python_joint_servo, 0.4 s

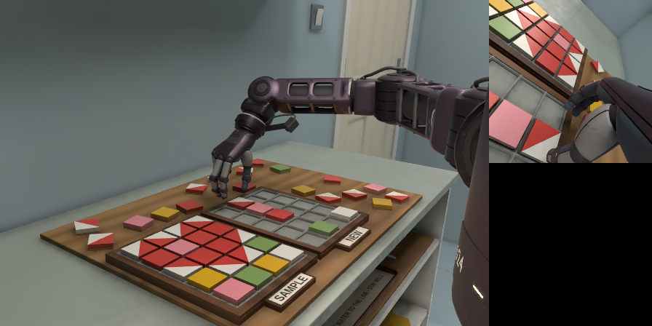R joints 91 83 -96 75 126 -71 -72, 433 -444 62, 1 0 -100, 55 84 0, 51, tips 12 7 105, 21 71 106, 6 71 106, -8 34 55, -18 33 48. Torso joints 571. Base. Camera 260 401 360, 17 -95 -27, -98 -19 4
arm.servo_j([1.592, 1.449, -1.671, 1.313, 2.203, -1.243, -1.258])
arm.gripper.move(0.051)
arm.move_thumb(0.012, 0.007, 0.105)
arm.move_index(0.021, 0.071, 0.106)
arm.move_middle(0.006, 0.071, 0.106)
arm.move_ring(-0.008, 0.034, 0.055)
arm.move_little(-0.018, 0.033, 0.048)
torso.move(0.571)
base.move(0.000, 0.000, 0.000)

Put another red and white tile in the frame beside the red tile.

arm.servo_j([1.597, 1.426, -1.671, 1.452, 2.026, -1.003, -0.796])
arm.move_index(0.020, 0.071, 0.106)
arm.move_little(-0.018, 0.033, 0.050)
